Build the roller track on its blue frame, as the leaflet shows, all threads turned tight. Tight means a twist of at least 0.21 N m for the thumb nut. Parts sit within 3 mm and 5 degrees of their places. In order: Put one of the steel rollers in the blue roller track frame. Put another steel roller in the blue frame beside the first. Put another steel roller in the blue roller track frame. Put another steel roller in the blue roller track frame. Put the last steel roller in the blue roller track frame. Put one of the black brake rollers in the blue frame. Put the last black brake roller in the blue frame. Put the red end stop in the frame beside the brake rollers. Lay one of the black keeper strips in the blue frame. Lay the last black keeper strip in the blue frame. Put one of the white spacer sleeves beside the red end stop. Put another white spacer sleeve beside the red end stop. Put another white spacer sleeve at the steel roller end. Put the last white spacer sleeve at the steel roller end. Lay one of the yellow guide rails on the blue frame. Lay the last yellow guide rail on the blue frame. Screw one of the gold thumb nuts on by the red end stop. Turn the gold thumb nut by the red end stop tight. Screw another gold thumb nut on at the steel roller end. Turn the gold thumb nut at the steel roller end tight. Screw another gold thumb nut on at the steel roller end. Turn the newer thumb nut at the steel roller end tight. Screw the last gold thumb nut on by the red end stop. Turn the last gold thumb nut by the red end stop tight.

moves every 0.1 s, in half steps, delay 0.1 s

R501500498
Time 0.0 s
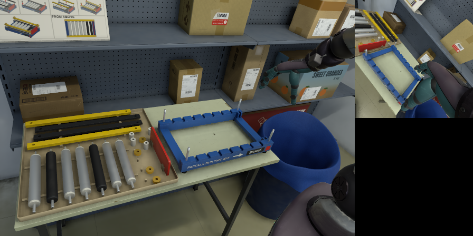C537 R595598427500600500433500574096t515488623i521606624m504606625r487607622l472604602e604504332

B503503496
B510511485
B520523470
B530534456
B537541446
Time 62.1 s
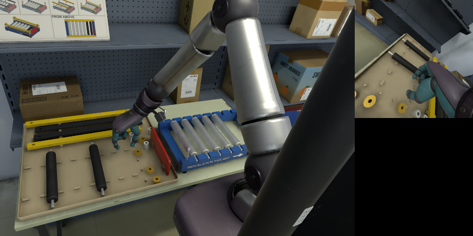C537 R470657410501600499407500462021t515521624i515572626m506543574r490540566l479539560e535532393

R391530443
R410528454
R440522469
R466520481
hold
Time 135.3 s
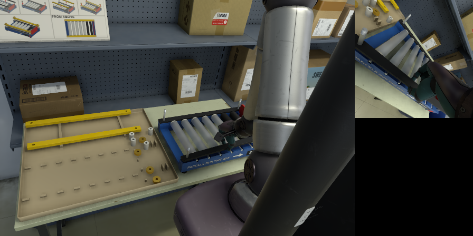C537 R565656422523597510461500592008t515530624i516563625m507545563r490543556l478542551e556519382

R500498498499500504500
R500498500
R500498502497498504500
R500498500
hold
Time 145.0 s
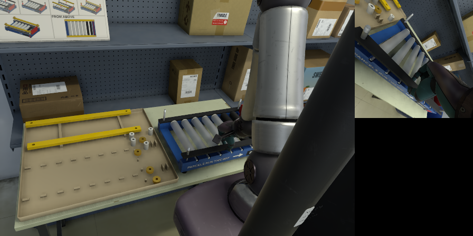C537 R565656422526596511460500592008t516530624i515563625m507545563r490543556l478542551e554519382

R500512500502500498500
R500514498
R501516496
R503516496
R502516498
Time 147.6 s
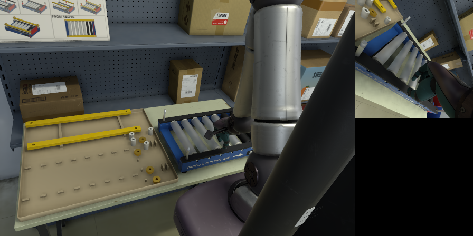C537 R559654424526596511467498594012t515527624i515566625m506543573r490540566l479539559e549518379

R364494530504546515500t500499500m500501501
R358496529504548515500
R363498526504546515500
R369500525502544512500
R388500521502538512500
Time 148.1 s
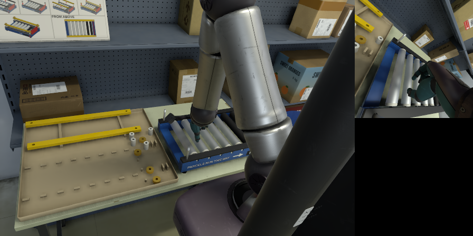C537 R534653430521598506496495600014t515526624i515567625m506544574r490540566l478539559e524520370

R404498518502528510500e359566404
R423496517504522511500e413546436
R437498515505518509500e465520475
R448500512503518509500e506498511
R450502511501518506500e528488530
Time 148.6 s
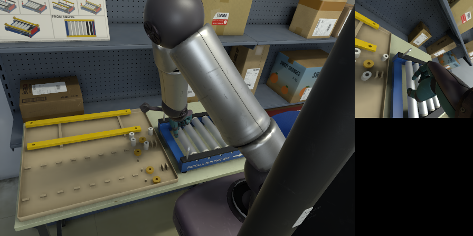C537 R517653433516599504515494599014t515526624i515567625m506544574r490540566l478539559e502530356

R431504516501524508500
R404506522502534510500
R379510526502542512500
R367514526502546514500
R365522526502548514500
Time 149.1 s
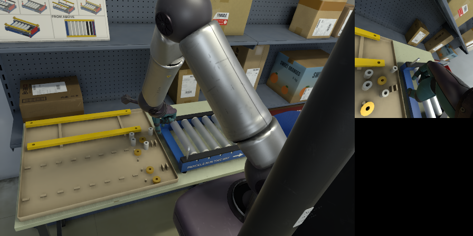C537 R500654438510599504534493594014t515526624i515567625m506544574r490540566l478539559e505530363

R369530527502546514500e457570544
R388538521500540514500e454574538
R412544517500532512500
R444540510
R471532506501510504500
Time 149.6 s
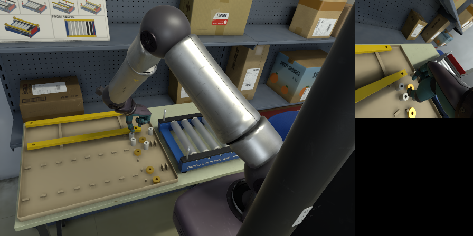C537 R479660442503600502557496582014t515526624i515567625m506544574r490540566l478539559e499541371

R488520502
hold
hold
hold
hold
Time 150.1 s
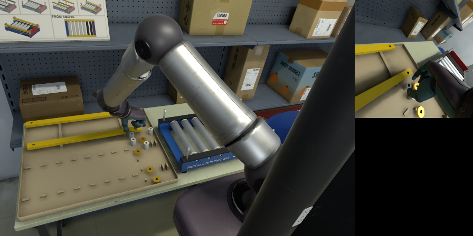C537 R475665443502600503561497579014t515526624i515567625m506544574r490540566l478539559e496546373

hold
hold
R504498501
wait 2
R502508498
R502518498
R502526498
R502528498
R502522498
Rt500505500i500497500
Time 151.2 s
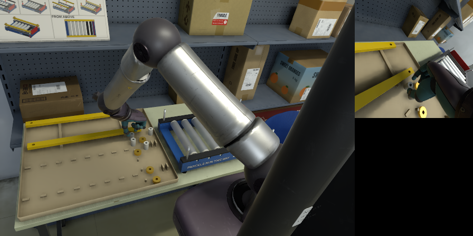C537 R475668443502600503561497579014t515526624i515567625m506544574r490540566l478539559e495549374

hold
R502502500t500505500
Rt500504500i500497500
Rt500504500
R502500498t500500499i500501500
R502496498t501507498i501493498m500500499r500500499
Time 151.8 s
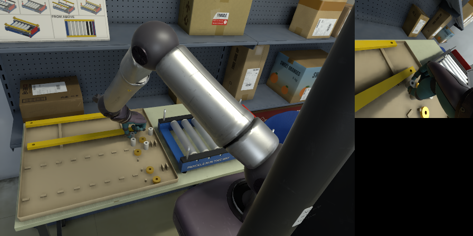C537 R475670443502600503561497579007t515532625i516564625m506544574r490540566l478539559e494550374

R502482498t501515495i502485495m500500497r500500497l501501498
R502460498t502520493i503480493l501501497
R506424501m500500497r500500497e526452486
R512394504t501516495i502485495m500500497r500500497l501501498e539432482
R532376513t501509498i501491498m500500497l501501498e556418480
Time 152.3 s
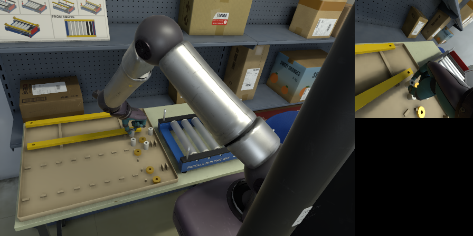C537 R475663443502600503561497579004t515534623i516562625m506544571r490540562l479540556e496547374

R555372523t500507498i500493498m500500497r500500497l500500498e567416484
R584384535m500500497l500500498e574420491
R605400542t501507498m500500497r500501497l500500498e577430498
R622420551m500500497l500501498e576440503
R633436555e573452509
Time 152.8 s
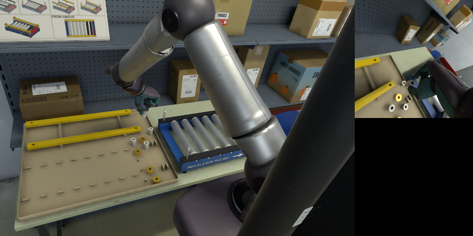C537 R487641449501600503561497579005t515533624i515563625m506544566r490540558l479540553e508531371

R639450559m500500497r500501498l500501498e569462514
R643460560e566470518
R645468560e563478522
R645476560t500508498m500501499r500502499e561484525
R646482563e558490531
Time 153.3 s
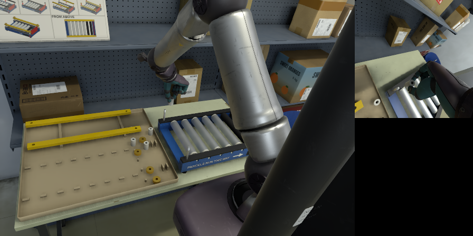C537 R513633460501600503561497579005t515533624i515563625m506544563r490542556l478542551e522523373

R646488563e557496535
R646492563e557500539
R647496561e560506543
R647498561e562510546
R647502561e566514548
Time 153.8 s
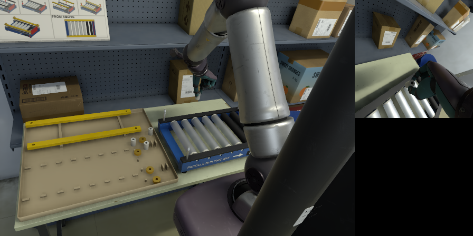C537 R541631472501600502561497579006t515533624i515563625m506545562r490543556l478542551e533522380

R646504563e569520551
R647508561e575524554
R646510563e581530553
R646512563e585534553
R643514560e587540552
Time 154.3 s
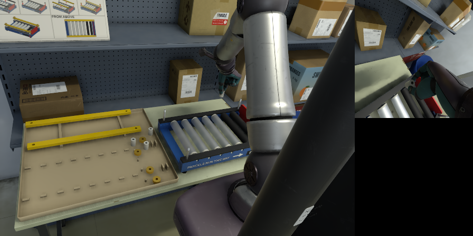C537 R568633485502600502561497579006t515533624i515563625m506545562r490543556l478542551e547526390

R637516557
R616518548
R594518536e576536530
R559518523e553528522
R533516511
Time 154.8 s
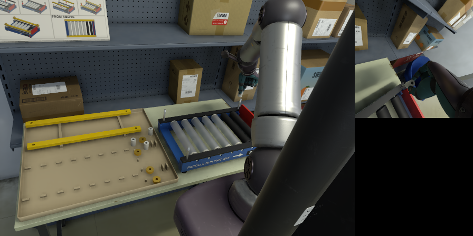C537 R591636495501600502561497580006t515533624i515563625m506545562r490543556l478542551e563533398

R512512504
hold
hold
hold
hold
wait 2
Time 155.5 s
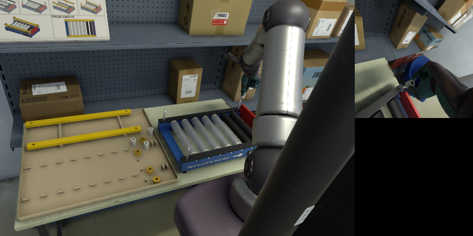C537 R594638496501600503561497579006t515533624i515563625m506545562r490543556l478542551e567535400

R499498496
R497498495
hold
R498498498
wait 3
R498502498
R496504497498500502500
R496506497
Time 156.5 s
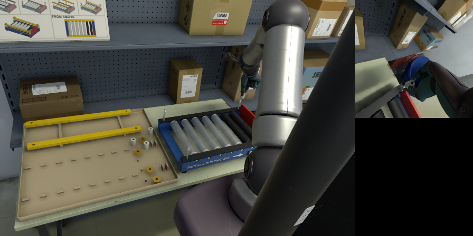C537 R594638496501600503561497579006t515533624i515563625m506545562r490543556l478542551e567535400

R496508497
R498510498
R498512498
R500512498
R500514498
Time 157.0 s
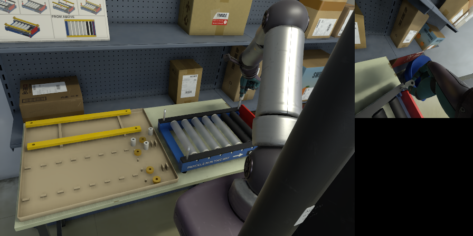C537 R593640496501600502561498579006t515533624i515563625m506545562r490543556l478542551e567536401

R500514498
R500516498
R500514498
R500514498
R498514498
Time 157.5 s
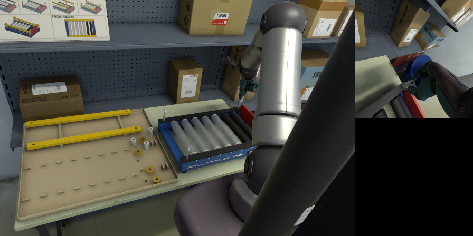C537 R593643496501600502561498579006t515533624i515563625m506545562r490543556l478542551e567538402

R498514498
R498514498
R500514498
R500514498
R500514498
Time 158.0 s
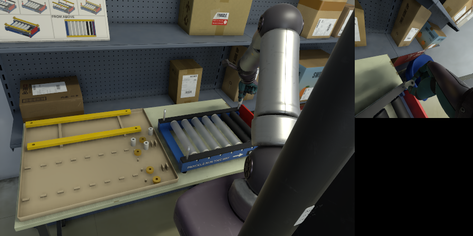C537 R593646496501600502561498579006t515533624i515563625m506545562r490543556l478542551e566539403

R500514498
R500514498
R500514498
R500514498
R500514498
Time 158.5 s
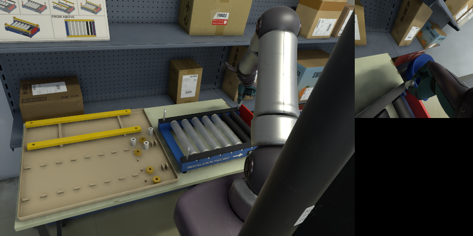C537 R593649496501600502561498579006t515533624i515563625m506545562r490543556l478542551e566541404

R500514498
R500514498
R500514498
R498514498
R498512498
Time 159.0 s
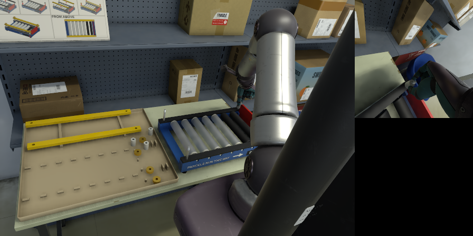C537 R593652496501600502561498579006t515533624i515563625m506545562r490543556l478542551e565543406

hold
hold
hold
Rt500506498i501494498
R500498498t500502500i500498500
Rt500499500i500501500
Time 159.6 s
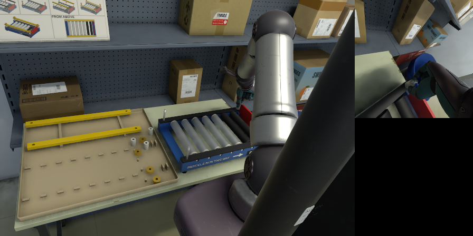C537 R593654496501600502561498579006t515533624i515563625m506545562r490543556l478542551e565544406

R500494498t500497500i500503500
R500482498t500497500i500503500
R500464498e502482488
R500442498t500496500i500500501m500499504r500499502l500499501e505470479
R498430498i500500501m500499506r500498506l501498505
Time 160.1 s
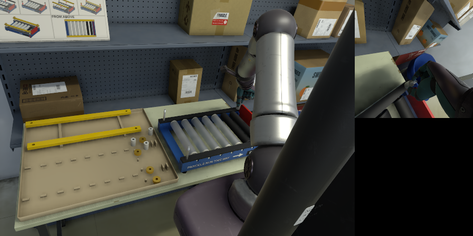C537 R593652496501600502561498579011t515530624i515566625m506545562r490543556l478542551e565542406

R485436492r500498504l500499504
R468450481r500497504l500499503
R438466466i500500499m500498504r500498504l500500502
R410476452m500498504
R388484441m500499504e412460464
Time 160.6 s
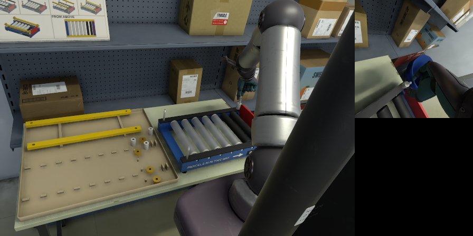C537 R590642495501600502561498579014t515527624i515567626m506544568r490540561l478540555e564535400

R375490433r500500502l500500502e401464461
R369496430m500501502
R367500427r500501502l501499503
R367504427
R367506427m500501501e412484452
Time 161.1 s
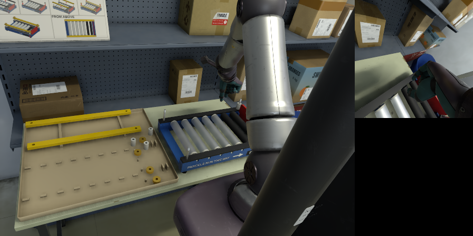C537 R566640482501600502561498579013t515527624i515567625m506543573r491539565l478539558e546528393

R367506427
R367508427
R367510427
R369514430e428500457
R369516430500500498500
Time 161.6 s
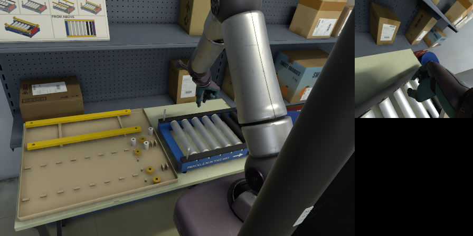C537 R540641468501600502561498579014t515527624i515567625m507543574r491540566l479539560e531526383

R369518428
R367520429
R369522430e441516465
R369526430e440520469
R371530430e438526470
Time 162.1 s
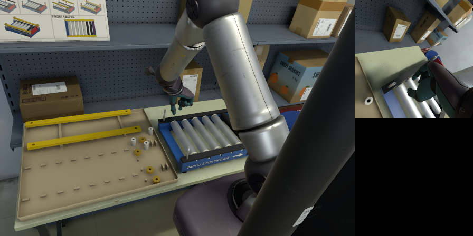C537 R515645455502600502561497579014t515527624i515567625m507543574r491540566l479539560e518527375

R371534430e437530474
R373540430e435538476
R379550433e434546480
R388558437e434554484
R411564448e439556491
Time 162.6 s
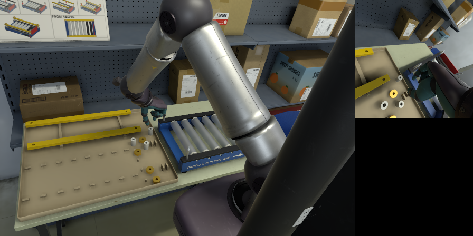C537 R490652442502600502561497579014t515527624i515567625m507543574r491540566l479539560e506533370

R435564462e448554496
R461554478
R481538489
R495522495
hold
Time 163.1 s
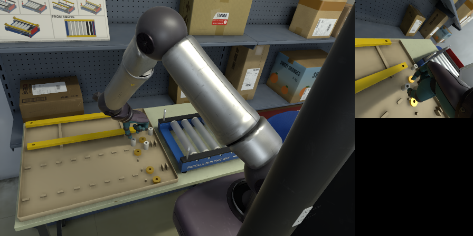C537 R477663435502600502561497579014t515527624i515567625m507543574r491540566l479539560e497542369

hold
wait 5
R504498501
hold
hold
R504508499
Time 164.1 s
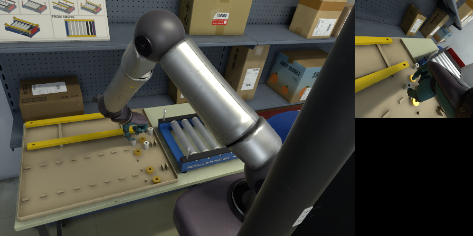C537 R477665435502600502561497579014t515527624i515567625m507543574r491540566l479539560e496543369

R504518499
R504526499
R502528498
R502520498
R502512498t501504500i500496500
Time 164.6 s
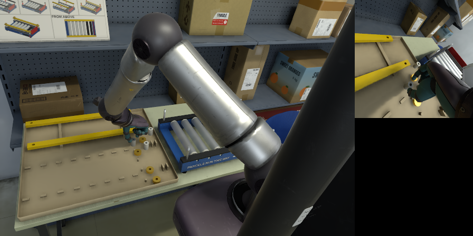C537 R477668435502600502561497579014t515527624i515567625m507543574r491540566l479539560e495545370

R502506498
Rt500504500
R502502500t500504500i500496500
R502500500i500496500
Rt500504500i500496500
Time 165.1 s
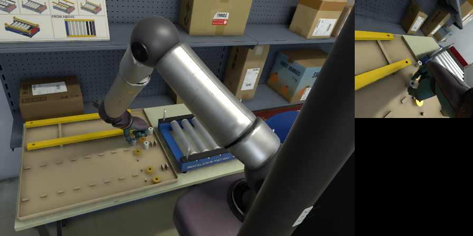C537 R477670435502600502561497579008t515531624i515563625m507544574r491540566l479539560e494546371

R502496498t501506498i501494498m500500499r500500499l500500499
R502482498t501514495i502487495m500500497r500500497l500500498
R502464498t502520492i503481492l501500497
R504446501m500500497r500500497e518466489
R510438500t502520493i503481493m500500497r500500497l501500497
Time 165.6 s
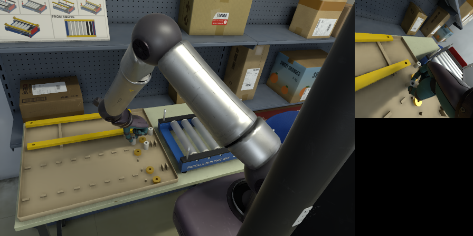C537 R477667435502600502561497579004t515533624i516561625m507544572r491540564l479539557e495545370

R530440501m500500497
R556448502m500500497r499500497l500500498
R592456504m500500497r499500497l500500498
R620460506e550446491
R639462507m500500497r500501497l500501498e552446490
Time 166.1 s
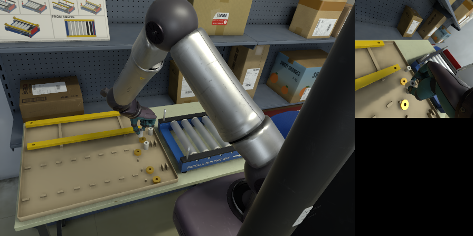C537 R484658435502600502561497579004t515533624i515561625m507544568r490540560l479539554e501536368

R649464506e552450490
R651468507m500500497e554454492
R653470507m500501498r500501499l500501499e553458496
R653470507e551464498
R653472507
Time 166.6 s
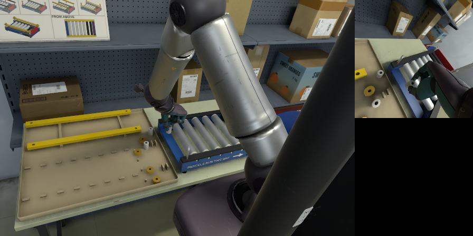C537 R514651437502600502561497579004t515533624i515561625m507545564r490541557l479540552e511526367

R653472505m500500499r500501499l500501499
R653474505
R653474505e536482505
R653474505r499502499
R651476507
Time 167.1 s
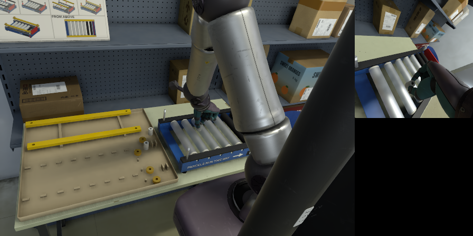C537 R543646439502600502561497579005t515533624i515561625m507545563r490542556l478542551e521521367

R653476507
R653478505
R653478505e462542539
R653476505e462552551
R653474505e486548563
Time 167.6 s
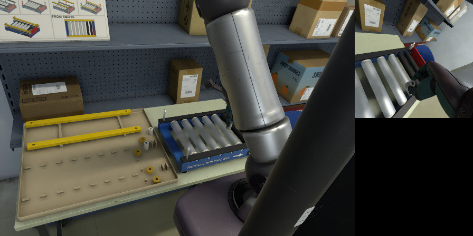C537 R572642441501600502561498579005t515533624i515561625m507545562r490543556l478542551e522522371

R653474507502500498500e518538571
R653476507e543530575
R648480508e561526576
R643482505e570524571
R621488504e564522558
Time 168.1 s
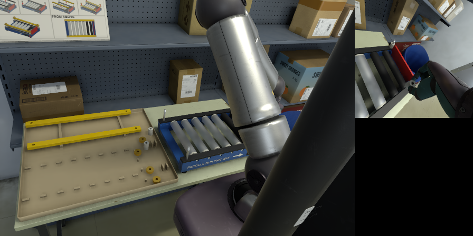C537 R600638442502600502561497579005t515533624i515561625m507545562r490543556l478542551e524529384

R595492502e554520547
R561502501
R533508499
R512510500
hold
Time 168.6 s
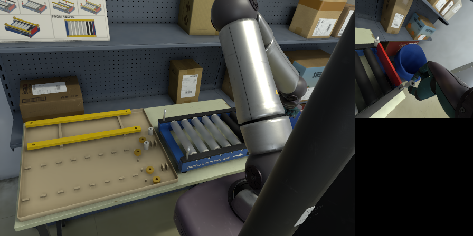C537 R615637443502600502561497579005t515533624i515561625m507545562r490543556l478542551e534533393

hold
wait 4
R499500496
hold
hold
hold
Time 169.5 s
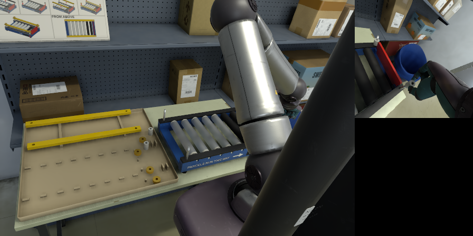C537 R615638443502600502561497579005t515533624i515561625m507545562r490543556l478542551e534534394

hold
R500500500
R500504500
R500506500
R500508498
R500508498
R500512498
R502514498
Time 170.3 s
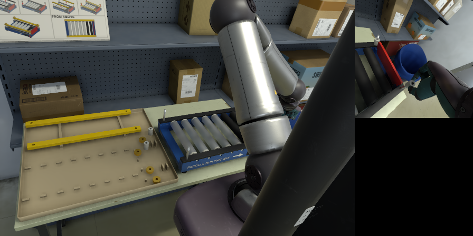C537 R615639443502600503561497579005t515533624i515561625m507545562r490543556l478542551e534535395

R502514498
R500514498
R500514498
R500516498
R500516498
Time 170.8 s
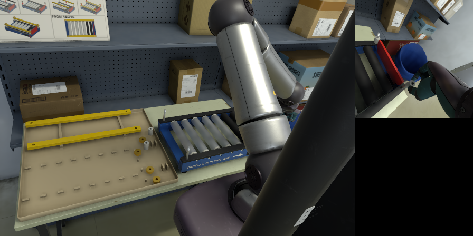C537 R615642443502600503561497579005t515533624i515561625m507545562r490543556l478542551e534537397

R500516498
R500514498
R500498498
hold
hold
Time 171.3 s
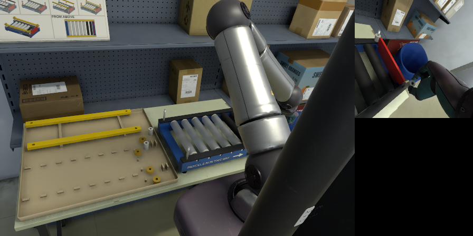C537 R615645443502600502561497579005t515533624i515561625m507545562r490543556l478542551e533540399

hold
hold
hold
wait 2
R500496498
hold
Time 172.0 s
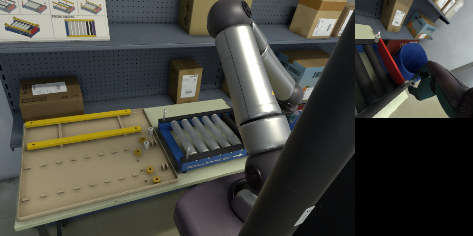C537 R615644443502600502561497579005t515533624i515561625m507545562r490543556l478542551e533539398

R502496500502500502500
R502500500
R502506500
R502512498
R500514498
